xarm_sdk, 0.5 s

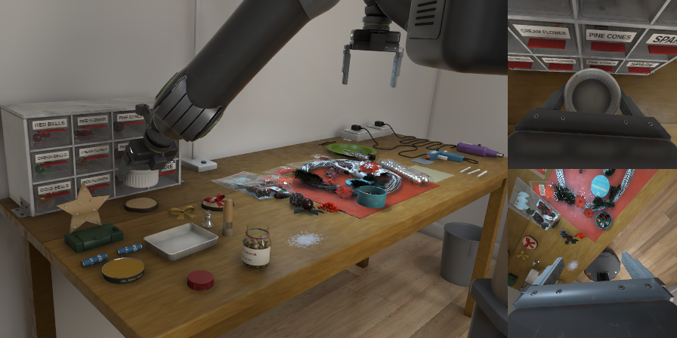R 596 81 345, 0 0 -100, 0 -100 0, 110. L 523 641 91, 49 45 -75, 67 -74 0, 89. Camera -552 352 440, 96 0 -29, 2 -100 6
right.set_servo_cartesian([595.6, 80.7, 344.6, 179.9, 0.1, 0.0])
right.set_gripper_position(850)
left.set_servo_cartesian([523.0, 640.6, 91.2, 180.0, -41.8, 42.1])
left.set_gripper_position(686)

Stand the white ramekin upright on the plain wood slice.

right.set_servo_cartesian([594.9, 80.4, 344.8, 179.9, 0.1, 0.0])
left.set_servo_cartesian([522.2, 639.9, 35.4, 180.3, -41.8, 41.9])
left.set_gripper_position(610)
